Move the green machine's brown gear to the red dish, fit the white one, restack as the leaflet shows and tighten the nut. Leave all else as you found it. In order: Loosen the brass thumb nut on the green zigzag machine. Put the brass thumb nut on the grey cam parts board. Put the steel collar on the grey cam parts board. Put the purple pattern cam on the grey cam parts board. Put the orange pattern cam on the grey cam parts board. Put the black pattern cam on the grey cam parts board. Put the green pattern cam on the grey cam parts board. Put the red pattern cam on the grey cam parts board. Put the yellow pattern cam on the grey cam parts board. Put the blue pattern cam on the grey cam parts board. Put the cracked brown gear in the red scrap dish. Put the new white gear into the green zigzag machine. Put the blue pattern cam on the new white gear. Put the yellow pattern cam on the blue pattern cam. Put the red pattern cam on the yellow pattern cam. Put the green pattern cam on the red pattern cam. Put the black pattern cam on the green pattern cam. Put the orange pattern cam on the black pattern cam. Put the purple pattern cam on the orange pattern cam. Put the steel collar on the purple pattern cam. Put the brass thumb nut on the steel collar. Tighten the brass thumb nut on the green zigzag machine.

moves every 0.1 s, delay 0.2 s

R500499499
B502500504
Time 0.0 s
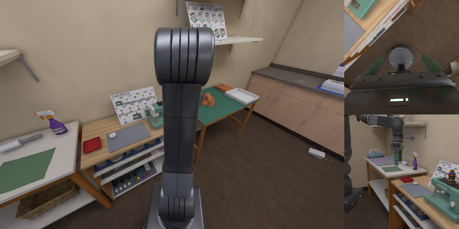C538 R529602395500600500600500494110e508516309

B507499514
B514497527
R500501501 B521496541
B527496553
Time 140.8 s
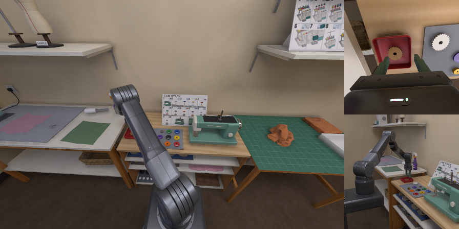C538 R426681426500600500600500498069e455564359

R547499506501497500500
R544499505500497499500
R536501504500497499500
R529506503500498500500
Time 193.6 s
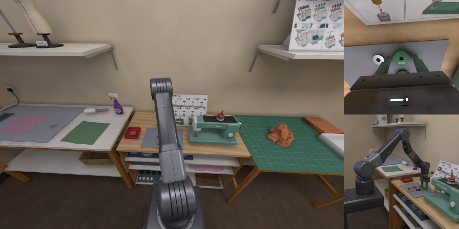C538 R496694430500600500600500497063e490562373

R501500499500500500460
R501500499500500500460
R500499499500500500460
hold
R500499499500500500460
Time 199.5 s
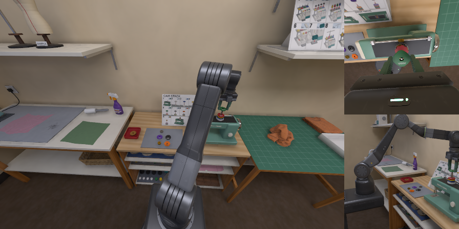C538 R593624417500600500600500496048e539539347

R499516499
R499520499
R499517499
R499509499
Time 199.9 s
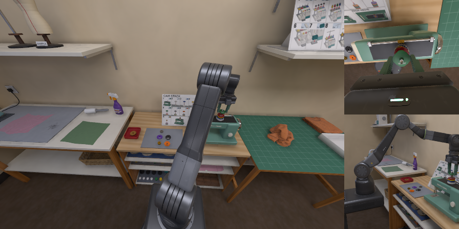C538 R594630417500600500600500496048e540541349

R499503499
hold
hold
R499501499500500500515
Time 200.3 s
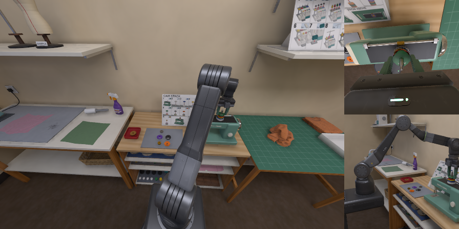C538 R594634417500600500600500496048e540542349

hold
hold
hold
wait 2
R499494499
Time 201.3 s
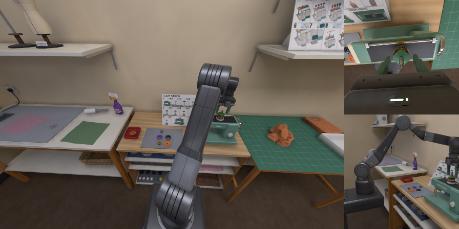C538 R594629417500600500600500496063e540540348

R496473499
R490484499
R482492499
R470498498
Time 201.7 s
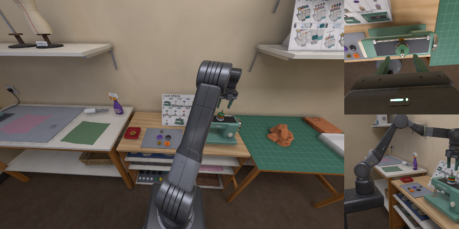C538 R593618417500600500600500496063e538538346

R459501497
R450504497
R447507497
R446509497
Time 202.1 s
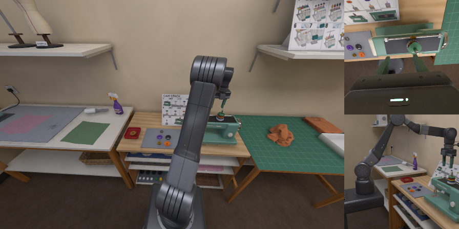C538 R578618417500600500600500496063e532534342

R446511497
R446512497
R447512498
R447511498
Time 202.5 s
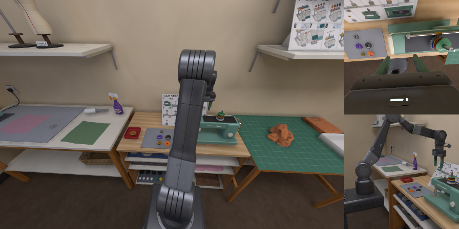C538 R556623416500600500600500496063e521529338

R447512497
R447512497
R447512497
R448513497
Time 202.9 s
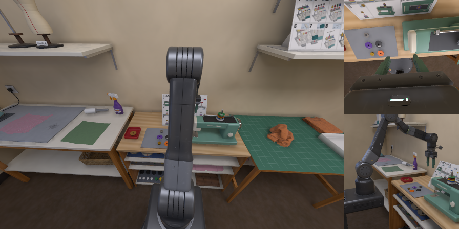C538 R530629415500600500600500496063e510526336

R449517497
R452523497
R457530498
R465538498
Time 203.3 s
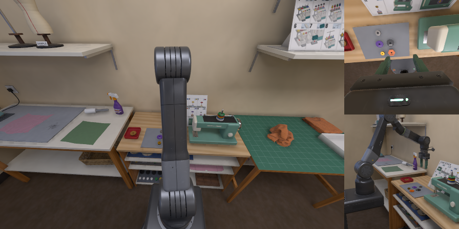C538 R511635414500600500600500496063e503526336

R472544498
R481548498
R489551498
R496553498
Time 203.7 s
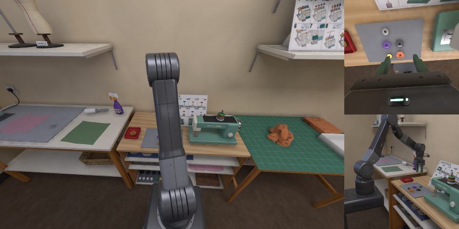C538 R496655414500600499600500496063e494534346

R499553499
R500548499
R500540498
R501529498
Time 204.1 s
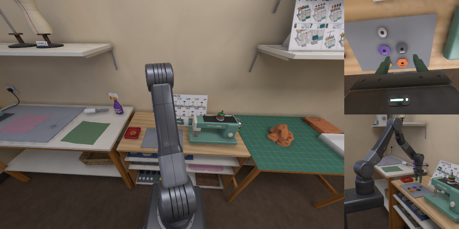C538 R494678413500600499600500496063e490545358

R501517499
R500508500
hold
hold
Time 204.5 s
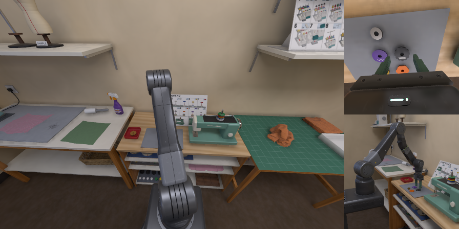C538 R494687413500600500600500496063e489550363

hold
R501499499
hold
R502499499
R503499499
hold
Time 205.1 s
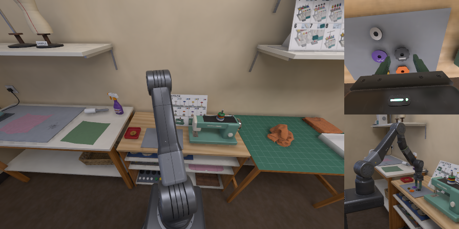C538 R494687413500600500600500496063e489550364

hold
hold
R499504499
R499510500
R499513500
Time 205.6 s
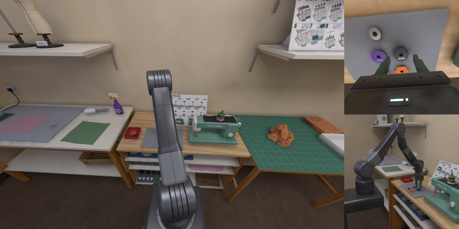C538 R495688413500600500600500496063e489551364

R500513500
R500510499
R501506499
hold
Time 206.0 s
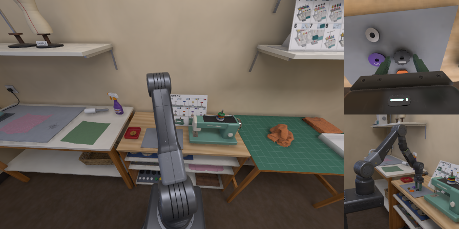C538 R495693413500600500600500496063e489555367

R500500499
R500499499500500500460
R500499499500500500460
R501500499500500500460
hold
R500499499500500500460
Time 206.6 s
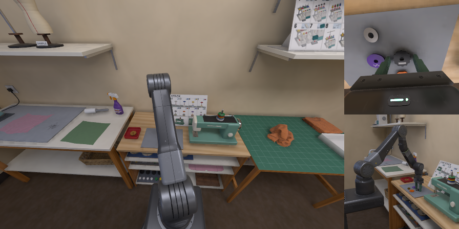C538 R495694413500600500600500496063e489555367

R500499499500500500490
R500499499500500500490
R501499499500500500490
hold
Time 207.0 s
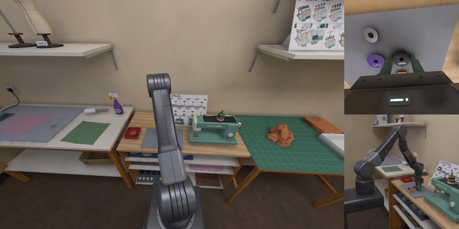C538 R495694413500600499600500496048e488555368

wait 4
R500491500
R500480500
R500465499
R500454499
R500447499
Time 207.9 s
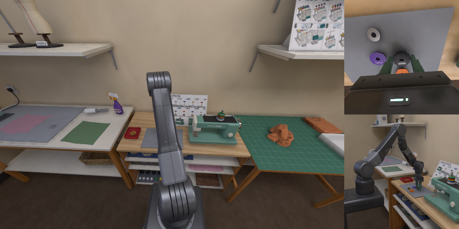C538 R495686413500600500600500496048e490550363

R501446499
R503446500
R506446500
R512448500
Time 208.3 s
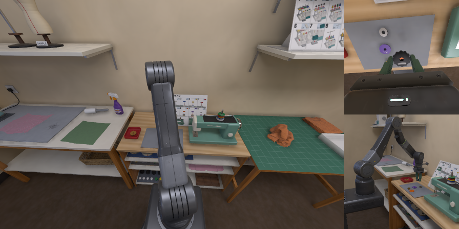C538 R495666413500600500600500496048e492540353

R520450500
R530456500
R537462500
R544469500
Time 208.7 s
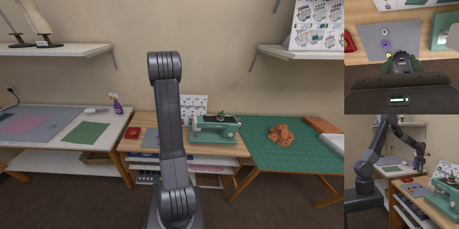C538 R503642414500600500600500496048e499529339

R548475501
R551481501
R552484501
R552486501
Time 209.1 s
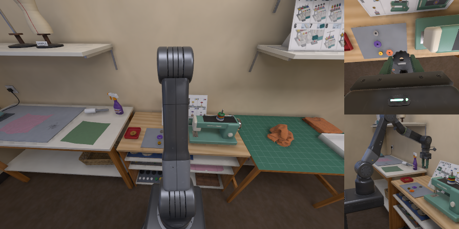C538 R520632415499600500600501496048e505526336

R552486501
R552486500
R552485500
R552485501
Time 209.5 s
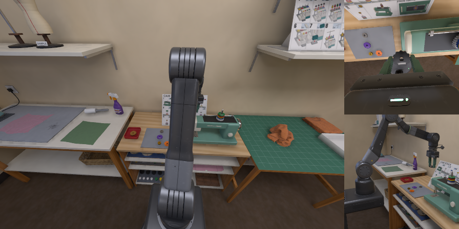C538 R543626415499600499600501496048e514527337

R552486501
R552487501
R552488501
R552491501
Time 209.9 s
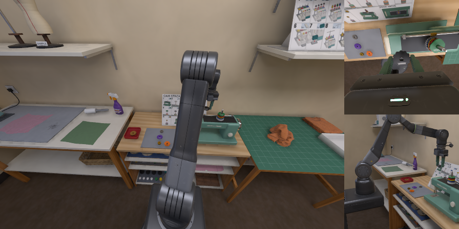C538 R568619416499600499600500496048e526530340

R549494501
R539497500
R527500500
R515504499
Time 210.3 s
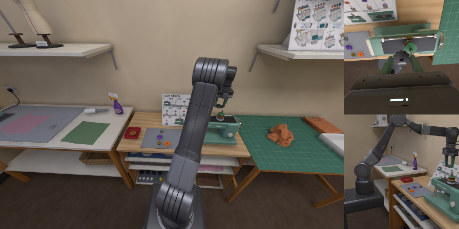C538 R589616417499600499600501496048e536536344

R507508499
R502507499
hold
hold
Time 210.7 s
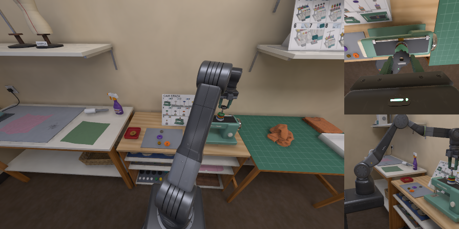C538 R594619417500600499600500496048e539539346

R498498499
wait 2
R498499500
R497499500
R497499499
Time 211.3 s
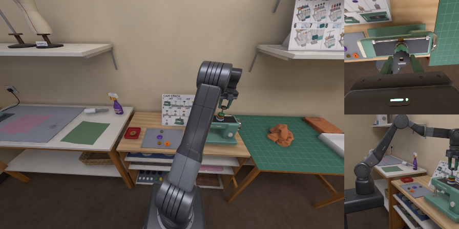C538 R594619417500600499600500496048e539538346

hold
hold
R500504499
R500510499
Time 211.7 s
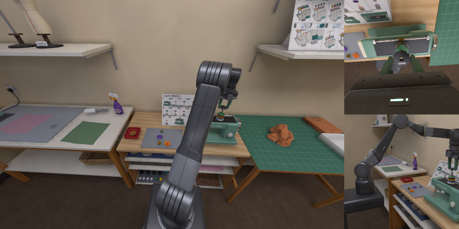C538 R593619417500600499600500496048e538538346

R500512499
R500510499
R499509498
R499510499
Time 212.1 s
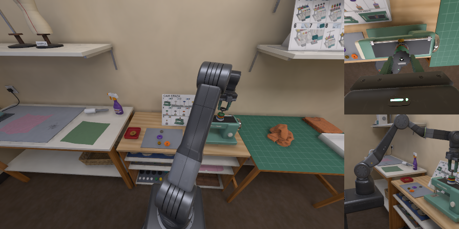C538 R594623417500600499600500496048e539539347

R499513499
R499516499
R499513499
R499508499
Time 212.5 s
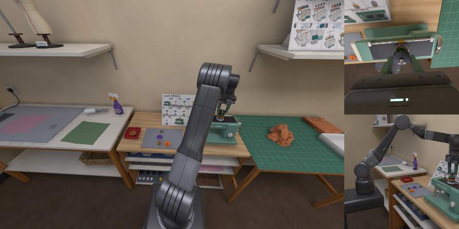C538 R594630417500600499600500496048e540541348

R499503499
hold
hold
R499501499500500500515
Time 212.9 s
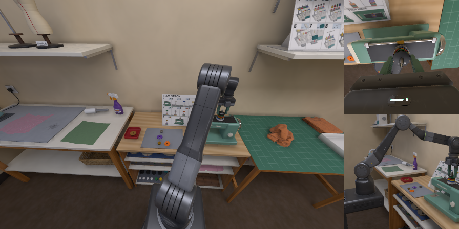C538 R594632417500600500600500496048e540541349

hold
hold
hold
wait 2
R498493499
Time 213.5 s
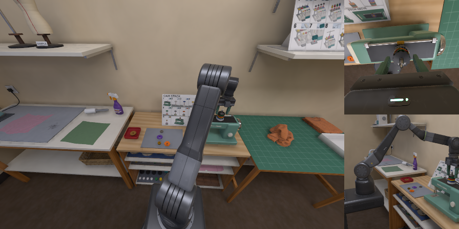C538 R594632417500600500600500496063e540541349

R498485499
R499476499
R499469499
R497470499
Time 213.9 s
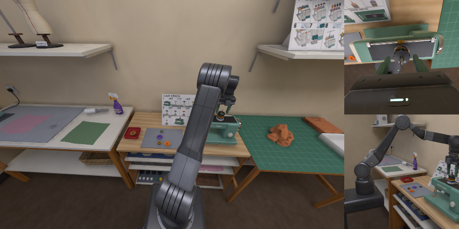C538 R593629417500600500600500496063e540540348

R494477498
R487486497
R479494495
R467500493
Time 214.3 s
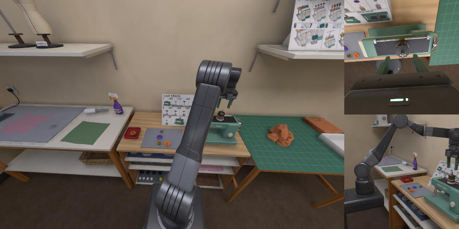C538 R592618417500600500600500496063e538538345

R456503490
R449505489
R447508488
R448511489
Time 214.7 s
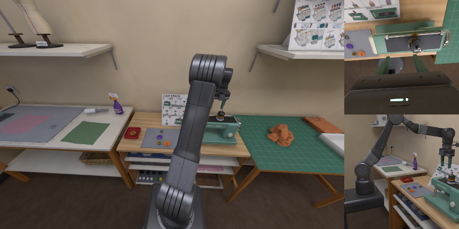C538 R574619413500600500600500496063e528530339

R448512489
R448513489
R448513488500501500500
R448512488
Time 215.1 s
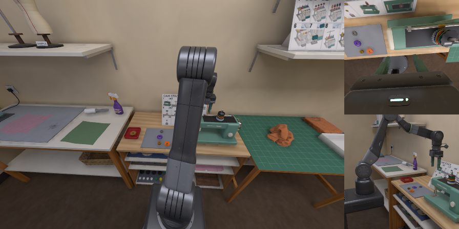C538 R555623409500600500600499496063e520526334

R448512488
R449513489
R449513489
R449514489
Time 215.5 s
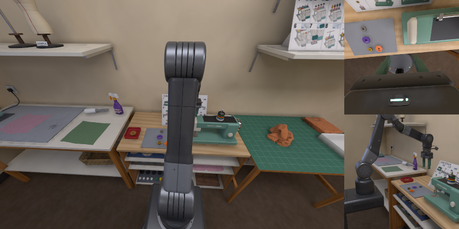C538 R530630404501600500600499495063e509522328

R450516489
R452522489
R456528490
R463535491
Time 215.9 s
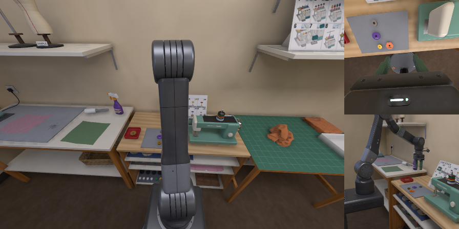C538 R511636400501600500600499495063e503522327

R470542493
R479547495
R487550497
R493552498
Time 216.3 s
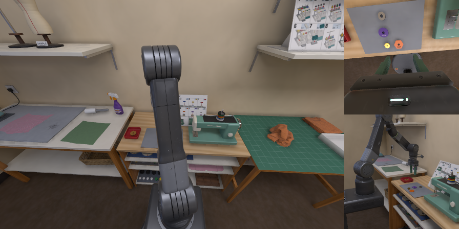C538 R495655397501600499600499495063e494527336

R498553498501501501500
R500549498
R501540499
R500529499
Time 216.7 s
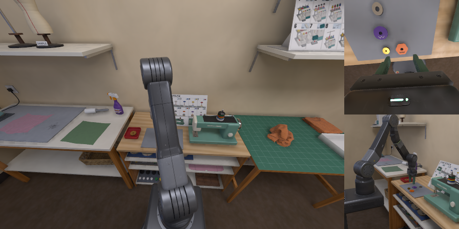C538 R493676396500600500600500494063e490536348

R500517499
R500508499
R501502499
hold
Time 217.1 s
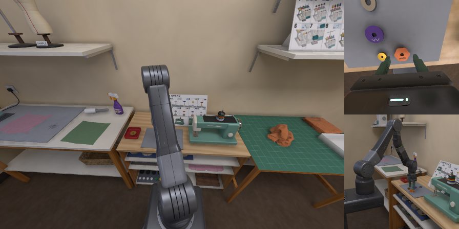C538 R493687396500600500600500494063e487544357

hold
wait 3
R502500499
hold
hold
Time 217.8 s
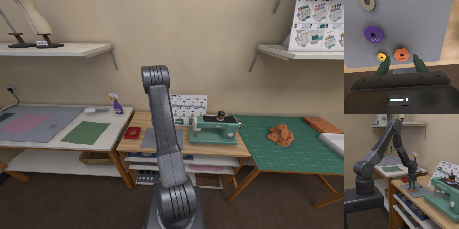C538 R493687396500600500600500494063e487545358

hold
R500504499
R500509499
R500512499
